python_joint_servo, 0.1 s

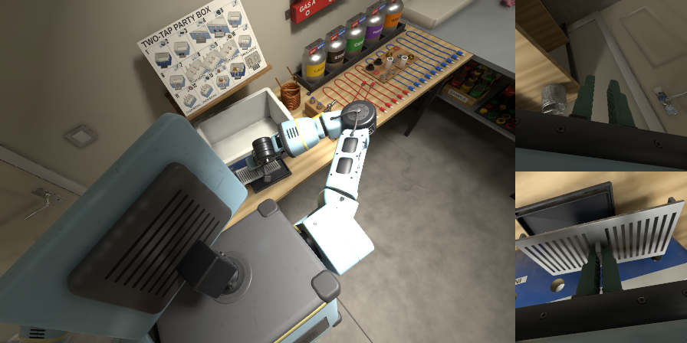R joints 117 61 -116 128 -109 64 -102, 417 -249 200, 32 10 -94, 9 99 13, 5. L joints 41 78 -14 131 67 -91 7, 410 408 305, 49 10 -87, 47 81 36, 18. Torso joints 498. Base. Camera -70 -101 1079, 47 -13 -87, -54 -83 -16
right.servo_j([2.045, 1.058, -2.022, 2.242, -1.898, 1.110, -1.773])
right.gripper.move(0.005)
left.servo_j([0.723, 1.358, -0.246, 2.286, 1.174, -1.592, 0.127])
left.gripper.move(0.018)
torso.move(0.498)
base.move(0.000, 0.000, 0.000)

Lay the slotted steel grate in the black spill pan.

right.servo_j([1.988, 1.117, -2.078, 2.268, -2.128, 1.129, -1.734])
right.gripper.move(0.000)
left.servo_j([0.723, 1.358, -0.247, 2.285, 1.173, -1.593, 0.126])
